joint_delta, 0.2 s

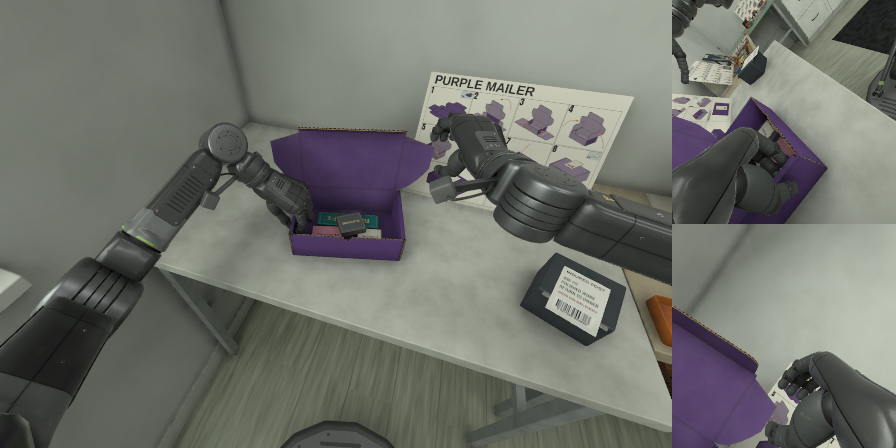R joints 80 56 -77 125 9 -59 83, 563 -159 240, 66 17 -73, 74 6 67, 42, tips 15 18 124, 21 75 125, 4 75 125, -13 76 121, -28 78 109. L joints 58 26 -40 77 83 -89 -73, 534 121 62, 15 -5 -99, 25 97 -1, 3, tips 17 -38 124, 23 -58 125, 4 -54 124, -13 -51 121, -28 -54 109. Torso joints 257. Base. Head 3 44. Camera 110 4 544, 67 4 -75, 5 -100 0

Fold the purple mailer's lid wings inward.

R518506516451620536496499t499500500i500500500m500500500l500500499 L501499499498501499498497t493469484i497520491m501510495r501503499l500501500 B500500500
